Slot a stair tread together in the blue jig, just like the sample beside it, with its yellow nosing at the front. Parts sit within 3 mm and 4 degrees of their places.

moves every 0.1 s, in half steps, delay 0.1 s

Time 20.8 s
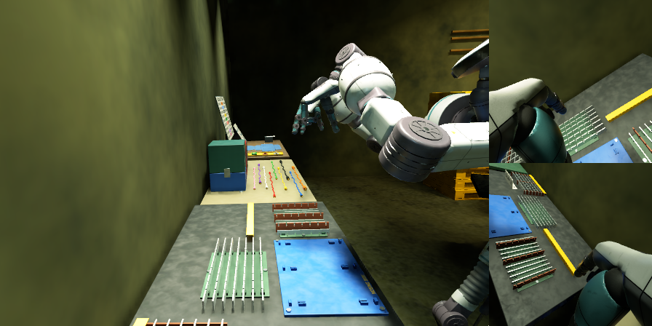C512 R583550668510599496421505439085t521486652i522629653m509555593e678568678 L560529526499600500600501497086t521514652i522371653m509446593e593533426

R424566424495456505500e437518474
R427564420495458507500e439516473
R429558419495458507500e439508473
R434552417495460507500e439504473
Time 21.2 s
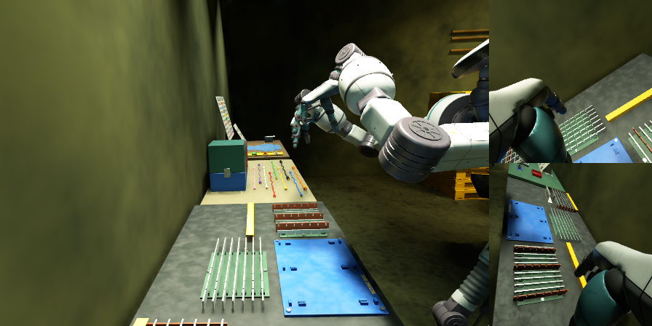C512 R566564652508600495446500416085t521486652i522629653m509555593e664570672 L560529526499600500600501497086t521514652i522371653m509446593e593533426

R437548418497462508500e443500473
R443540421497464508500e445496474
R450534426497468508500e451494474
R458532431497472508500e457496475
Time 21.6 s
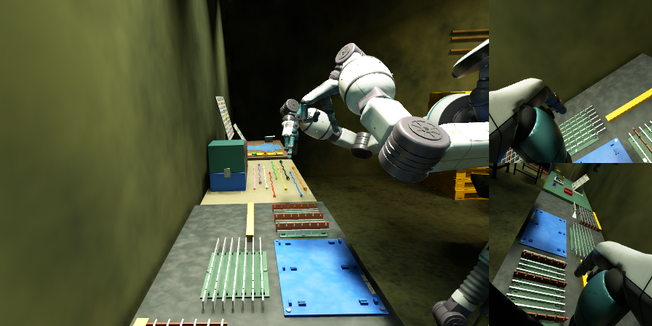C512 R553574634505600495472497404085t521486652i522629653m509555593e651570666 L560529526499600500600501497086t521514652i522371653m509446593e593533426

R463524440499474508500e463492478
R470522447499478508500e466492481
R474516458499482506500e474492484
R481512467499486504500e478492487
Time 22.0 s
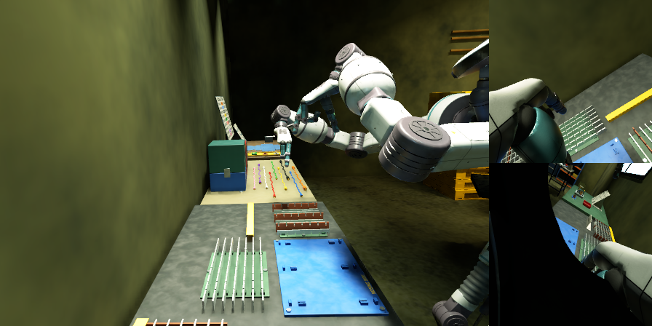C512 R545580621501600495490495401085t521486652i522629653m509555593e643568662 L560529526499600500600501497086t521514652i522371653m509446593e593533426

R487510476499490504500e485496492
R492506485500494502500e493498495
R497502493
hold
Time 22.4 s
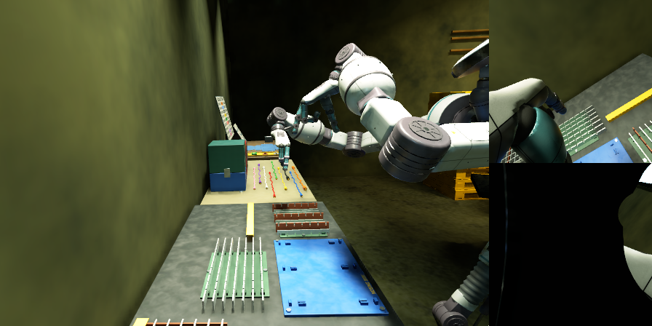C512 R543581617500600495497495400085t521486652i522629653m509555593e641567660 L560529526499600500600501497086t521514652i522371653m509446593e593533426

hold
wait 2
R500500498
hold
hold
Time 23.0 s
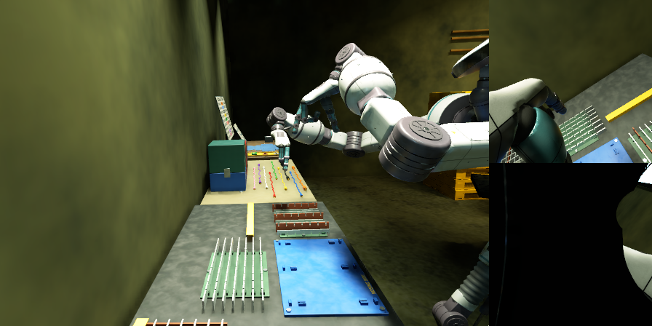C512 R543581616500600495497495400085t521486652i522629653m509555593e641567660 L560529526499600500600501497086t521514652i522371653m509446593e593533426

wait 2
R499504492t500503501i499489502 L501510504500506500500t500497501i499511502e503498492
R498508484t500507501i499486502 L502522510500512500500t500493501i500514502e505500482
R499514478t500510501i500485501 L502534512502518500500t500490501i500515501e508500473
R500516472t500511500i500488500 L502544516502524500500t500489500i500512500e511498465
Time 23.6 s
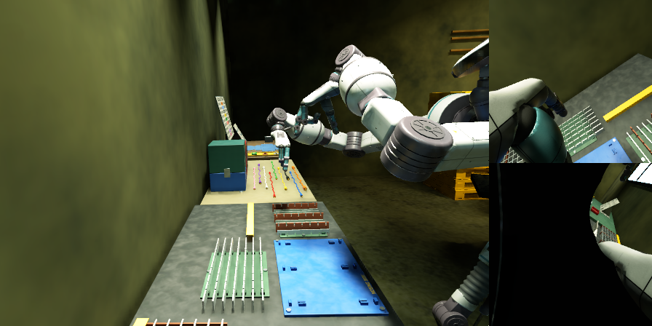C512 R542582614500600495497495400074t522491653i521618654m509555593e641568660 L560532527499600500600501491075t522509653i522382654m509446593e594533423

R499514469t500510500i500489500 L503546519502526502500t500490500i500511500e513496466
R499516469498500502500t500510500i500489500 L505546519502526500500t500490500i500511500e510512473
R500518470t500511500i500489500 L505546519504526501500t500489500i500511500
R500520470t500511500i500489500 L503548521504526501500t500489500i500511500
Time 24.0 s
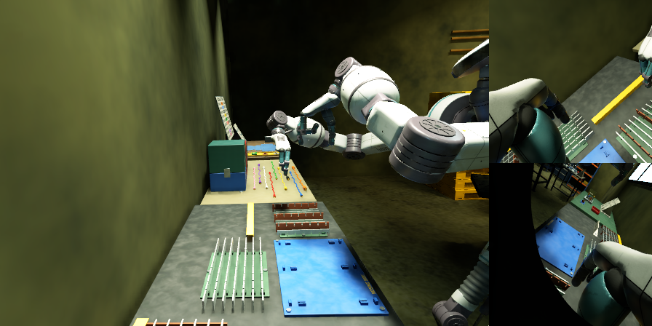C512 R542586608499600494497494400054t522504653i521603654m509555593e641571658 L561542531499600500596501472055t522496653i522397654m509446593e596535417

R499518469t500512500i501489500 L503546521502526500500t500488500i500511500
R499516469t500511500i501489500 L503548519502526500500t500489500i501511500
R499516469t500511500i501489500 L503548519504526501500t500489500i501511500
R500516470t500510500i501489500 L505546519504524501500t500490500i501511500e507552497
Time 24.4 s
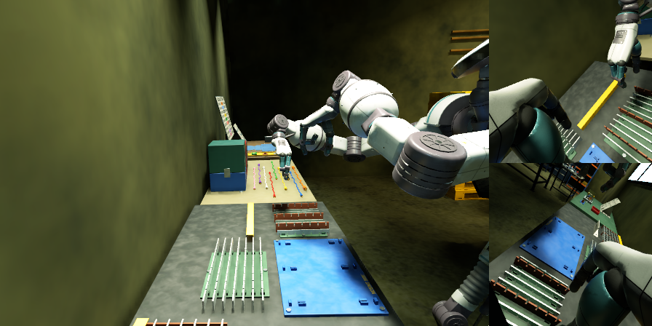C512 R542590601499600494497494400034t522518653i522590654m509554593e640574656 L562553536498600502589502454034t522482653i522410654m509446593e597544416

R500518470t500510500i501489500 L505546519502524500500t500490500i501511500e506552499
R500518470t500510500i501489500 L503546519502526500500t500490500i501511500
R499518469t500510500i500496500 L503548519502526500500t500490500i501504500
R499518469t500510500i501496500 L503546519502526500500t500490500i501504500
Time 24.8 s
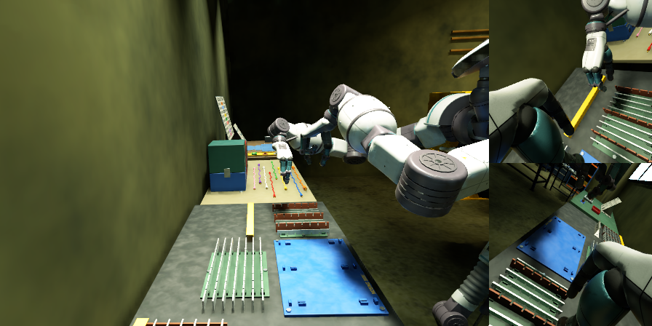C512 R542594594499600494497494400015t522530653i524577655m509554593e639576655 L563563540498600503578503438015t522470653i524423655m509446593e599553416

R499518469t500511500i500498500 L503546519502524500500t500489500i500502500
R500516470t500502499i501496499 L503546519502524500500t500498499i500504499
R500516470t501513496i502484495m500500497 L503548519502526500500t501487496i502516495m500500497
R499518469t500501500i500500501m499500500 L503546519502526502500t500499500i500500501m500500501
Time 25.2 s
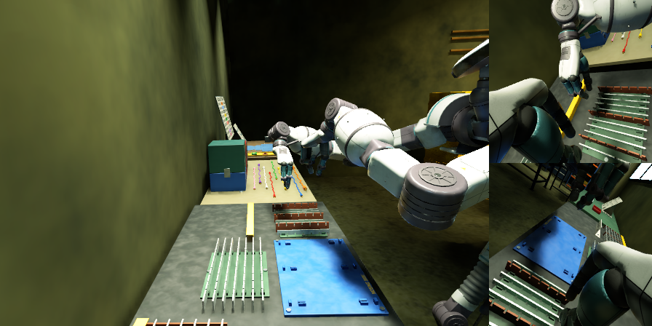C512 R542597588499600494497494400004t522539653i524573654m509554593e638579652 L563573544498600504565504424004t522461653i524427654m509446593e600560416

R499518469t499501501m500500501e495506493 L503546519502526500500t499499501m500500501
R500516470498498500500t499498502 L503546519502526500500t499502502
R500516470t500507498i501493497m500500499 L505548521502524500500t500493498i501507497m500500499e506524503
R499518469t500501500i500501500m500500499 L505546521502524500500t500499500i500499500m499500500
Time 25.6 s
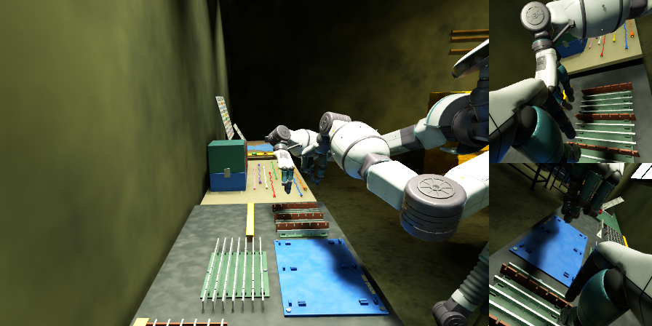C512 R542601581500600493498493400001t521542653i524573655m509554593e636581650 L564583548498600505549505413002t521458653i524427655m509446593e601566417

R499516469i500502500m500499500 L503544519502526500500i500498500m499500500
R500518470m500500501 L505548519502526500500m500500501
R500518470 L503546519502524500500
R499516469 L503546519502524500500
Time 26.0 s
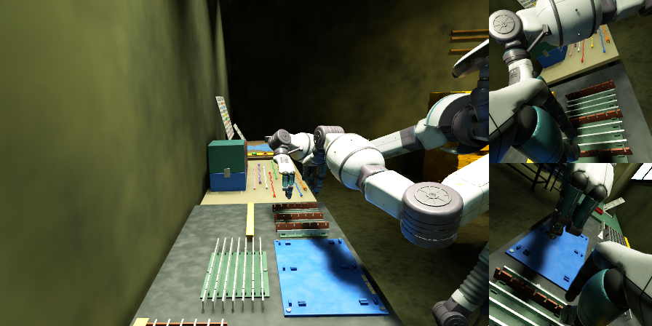C512 R542605574500600493498493400000t521543653i524573655m508554593e635583647 L565593553499600506531506405000t521457653i524427655m508446593e602572420

R499516469 L503546519502526500500
R500518470 L503546521502526500500
R500518470 L503548519502526500500
R499520469 L503550519502524502500
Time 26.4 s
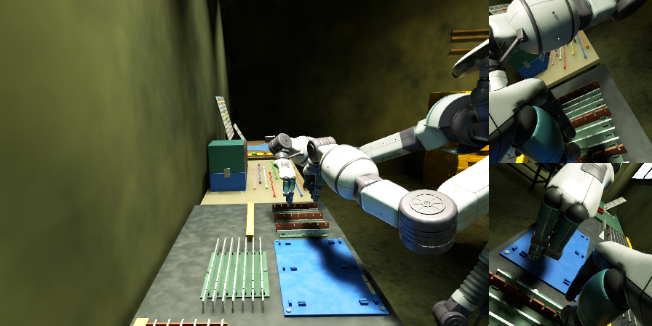C512 R541609567500600493498493400001t521543653i524574655m508554593e634586644 L565603557500600507513507401001t521457653i524426655m508446593e602578424

R498532473 L504556517502522502500e503522519
R499544478 L504564513500518500500e504524515
R500546488 L501558506500510500500e507524509
R501540496 L501544504
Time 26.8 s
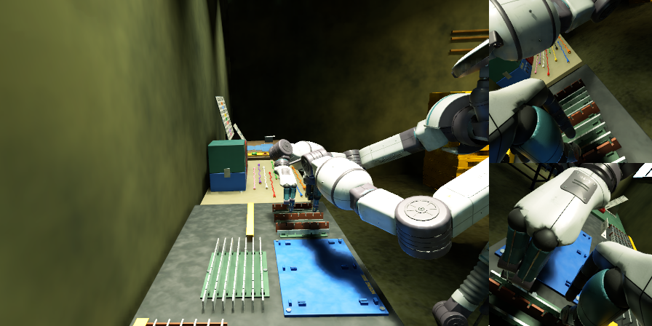C512 R541617562500600493498493400001t521543653i524574655m508554593e634590642 L566616560500600507497507400001t521457653i524426655m508446593e603583427

R500522500 L500522502
hold
hold
hold
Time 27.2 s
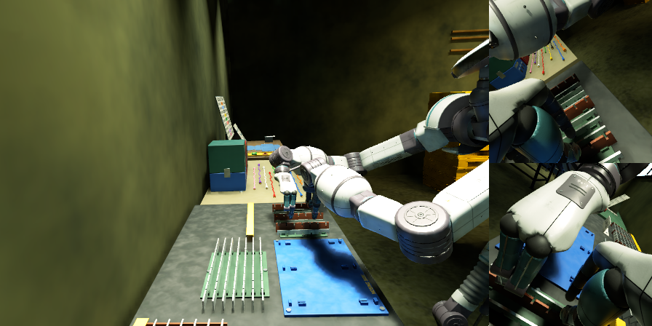C512 R541621562499600493498493400001t521543653i524574655m508554593e634591642 L566620561500600508497508400001t521457653i524426655m508446593e604584428

hold
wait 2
L498500498
hold
hold
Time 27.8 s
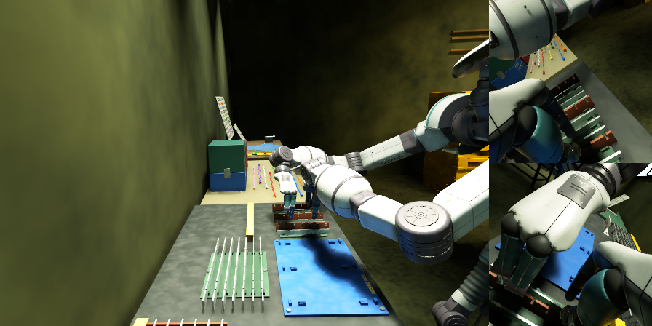C512 R541621562499600493498493400001t521543653i524574655m508554593e634591642 L566620560500600508497508400001t521457653i524426655m508446593e604584427

hold
R502510500 L502508502
R502522502500502500500 L502518502
R502532502 L502528502500502500500
R500534502 L500532502
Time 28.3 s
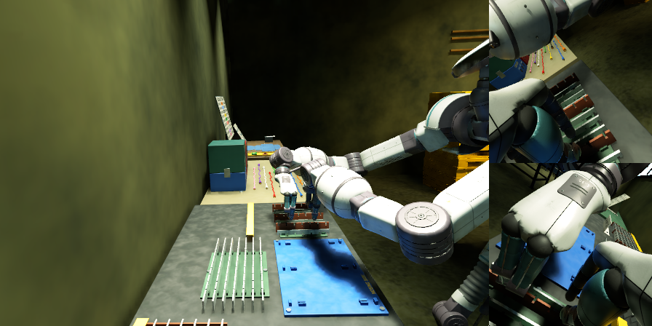C512 R541624562499600493497493400001t521543653i524574655m508554593e636593642 L566623561500600507497507400001t521457653i524426655m508446593e605586428

R500532502 L500530500
R500526502 L500524500
R500520500e504502503 L500520500
R500518498 L500518500
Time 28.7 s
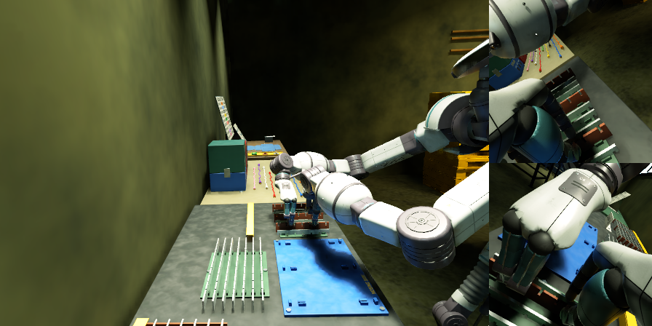C512 R541630563500600493497493400001t521543653i524574655m508554593e637594641 L566629561500600508496508400001t521457653i524426655m508446593e606589428

R500510500 L500512500
hold
hold
hold
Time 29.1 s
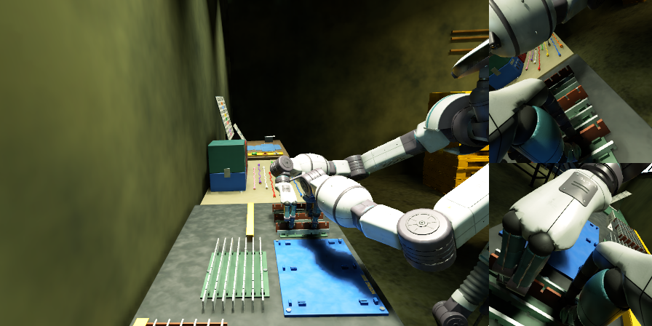C512 R541632563499600493497493400001t521543653i524574655m508554593e637595641 L566631561500600508496508400001t521457653i524426655m508446593e606590428

Rt500503500i500497500 L502500498500500502500t500497500i500503500
R498500500t500505500i500496500 L500500498500498502500t500496500i500504500
Ri500496500 Lt500496500i500504500
R500500500500500498500t500504500i500496500 Lt500496500i500504500
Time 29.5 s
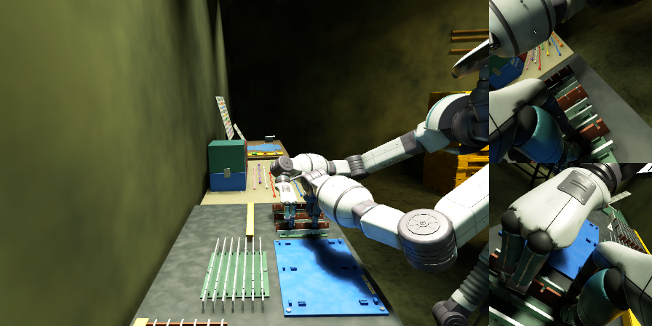C512 R541632563499600493497493400000t521546653i524570655m508554593e637595641 L566631561499600507497507400000t521454653i524430655m508446593e607590428

Rt500502500i500496500 Lt500496500i500504500
Rt500499500 Lt500501500i501505500
Rt501513495i502487495m500500498 Lt501488496i502513495m500500498
R500498500t504527489i505475488m500499496 L500498500t503475489i505526488m500501496
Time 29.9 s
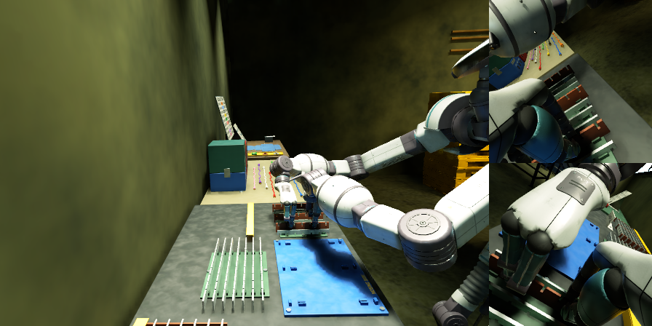C512 R541632563500600493497493400000t521547653i525568655m508554593e636595641 L566630561499600508497507400000t521453653i525433655m508446593e607590428

R500490500t505537482i507466481 L500490500t505463482i507535480
R500474500t505535483m500500496 L500474498i507533482m500500496
R499448492m500500496 L501448490i507534481m500500496e492472489
R499432478m500500496 L499432478m500500496e491464476
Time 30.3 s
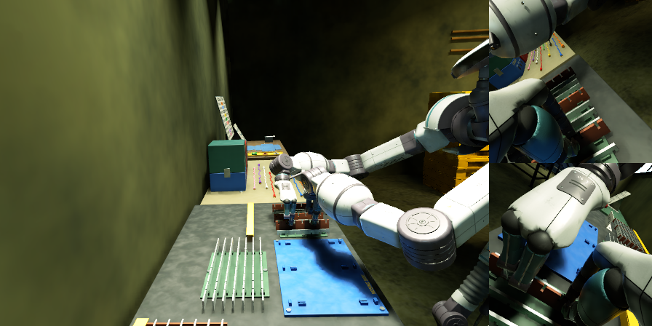C512 R541627562500600493497493400000t522550652i525567654m508554588e635593641 L566625560499600507497507400000t522450652i525433655m508446588e606587427

R501448441m500500496 L499446441m500500496e505472450
R502480405 L500480407e526488421
R499492387500498500500i507466482m500500496 L497496388m500500496e536492410
R499494387 L497498386e542492411
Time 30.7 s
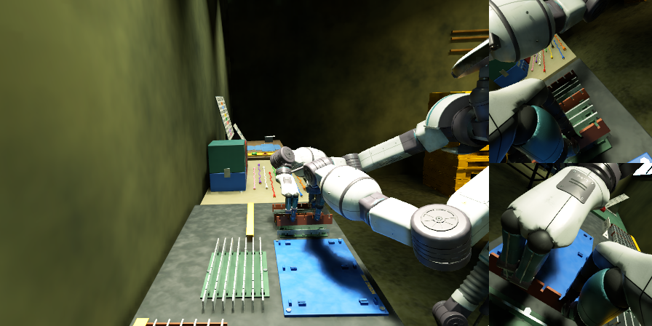C512 R541619545500600493497493400000t521550652i525567654m508554583e628592634 L566618543498600508497508400000t522450652i525433654m509446583e610583412

R500498389m500500496 L499500389m500500496e545492414
R502498391 L498498391e547488418
R502498391m500501498 L498498391500502498500m500499498e548486420
R500500389 L497502388e552484425
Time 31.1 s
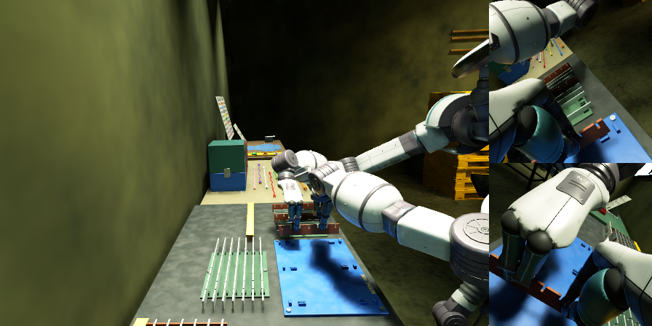C512 R541619521500600493497493400000t521550652i525567654m508554579e620594620 L566618519498600508497508400000t522450652i525433654m509446579e620581394

R501500387 L495502386e553482429
R501498387 L497498386e553480431
R502500389 L499502389e554482435
R502498389 L497500388e553480441
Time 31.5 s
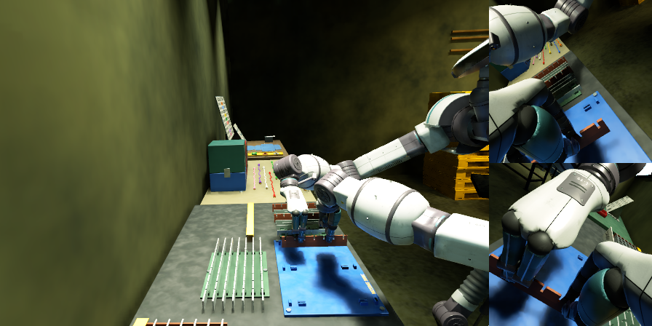C512 R541620496500600494497494400000t521550652i525567654m508555579e613595604 L566618495499600508497508400000t522450652i525433654m509445579e633577378

R500494389 L495498388e555476446
R502500389 L497502388e554476449
R502500389 L497502388e552476453
R502500389 L495500388e549476457
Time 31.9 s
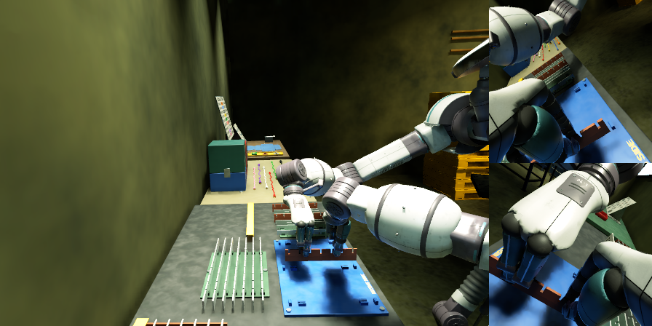C512 R541619472500600494497494400000t521550652i525567654m508555579e607593586 L566618471499600508497508400000t522450652i525433655m509445579e645572367

R502500389 L495500388e548476461
R502498389 L495502388e545476466
R504504395 L495506396e538480473
R503514411 L495514410e531486480
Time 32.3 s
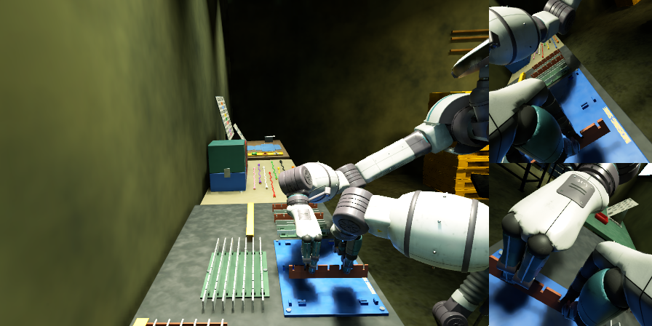C512 R541620449500600494497494400000t521550652i525567654m508555579e604590566 L565619447499600508497508400000t522450652i525433655m509445579e656567359

R504522446 L496524445e516496490
R503522480 L495524479
R502518500 L494518497
R502504502 L494504501498502500500
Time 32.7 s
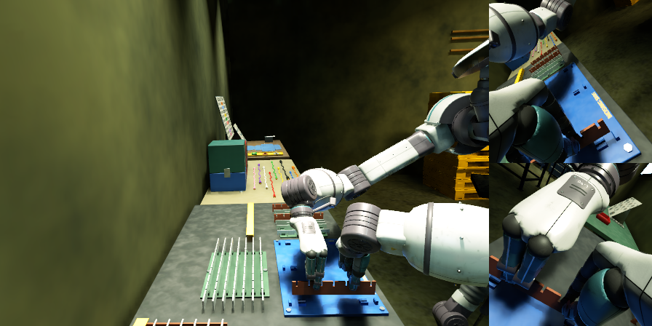C512 R540624442500600494497494400000t521550652i525567654m508555579e604590560 L565623440499600508497508400000t522450652i525433655m509445579e658567357

hold
hold
hold
R502504502498500498500 L495502503
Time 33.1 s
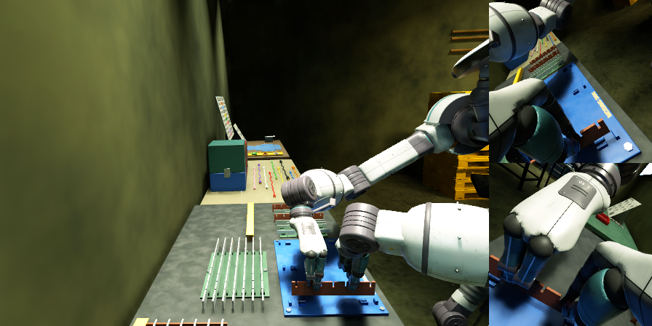C512 R541624441499600493497493400000t521550652i525567654m508555579e604590559 L565623440500600508496508400000t522450652i525433655m509445579e658567357

R501508506 L495506503500502498500
R503510507500502498500 L495510503
R504510503 L496512501
R504510501500500500500 L498512500500502502500
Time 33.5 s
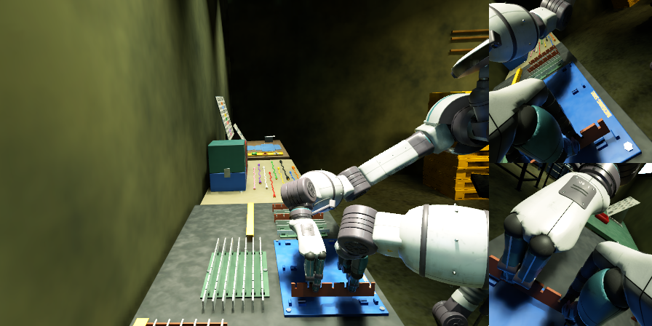C512 R540626442500600493496493400000t521550652i525567654m508555579e605592560 L565625440501600508496508400000t522450652i525433655m509445579e657568358

R504510501500498502500 L498512500
R504510501 L498510502500500502500
R504508501 L498512502
R506506501 L500508500t503466484i507535481m500499499
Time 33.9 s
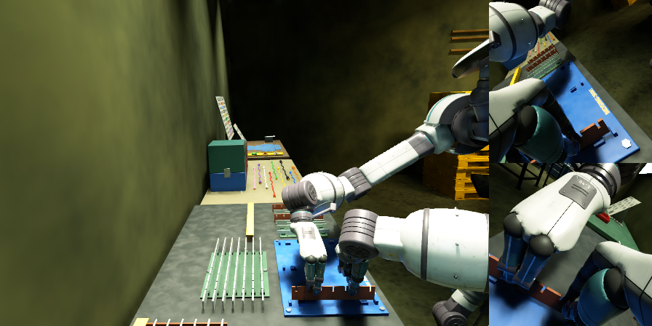C512 R541628442499600493496493400000t521550652i525567654m508555579e606593560 L565627440500600508495508400000t522450652i525433655m509445579e658568358

R508504501 L502504500
R508504503 L500504502
R506510503500500498500t507534484m500501499 L498508502500500498500
R504512501501500496500 L498510502499502496500
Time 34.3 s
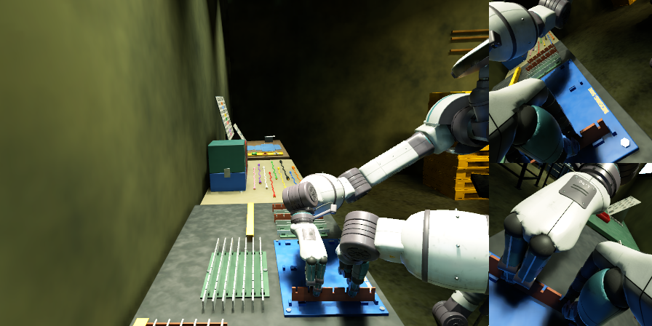C512 R541629442499600493496493400000t521550652i525567654m508555579e606593560 L565628440500600508496508400000t522451652i525433654m509444578e658568358

R504512499501498494500 L498512502499502496500
R502512500 L496510501
R504510501499498496500 L496508501500500498500
R504504501
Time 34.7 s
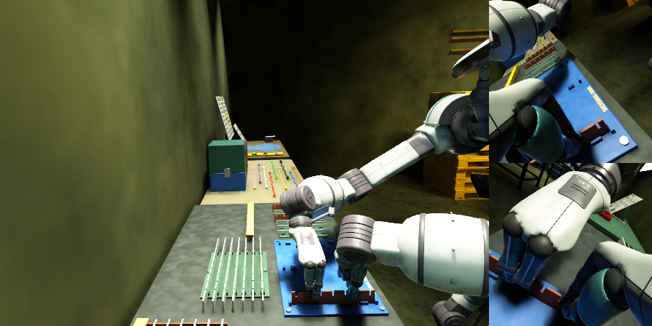C512 R541631442502600493496493400000t521550652i525567654m508556578e606594559 L565630440502600508495508400000t522451652i525433654m509444578e657570359

hold
hold
Rt504523491i504477490 Lt502477491i504524489
R504500501t501506498i501494498 L498502500t500495498i501506498
Rt500499500i499500500 L498500502t500501500i499500500
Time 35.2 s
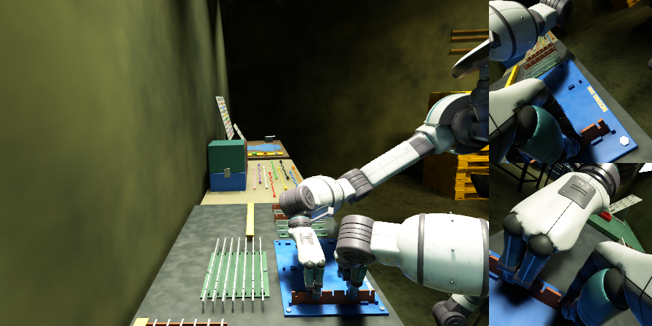C512 R540631442502600493496493400000t521549652i527567655m508556578e606594559 L565630440502600508496508400000t523451653i527433655m509444578e657570359

R504498501i499500500 L498498500i499499500
R504496501t501500500i499501500 L498496500t499500500i499499500
R502494502t501500499 L498494500t500500499
R500490502t500498499i499503499 L500488502t499503499i499498499
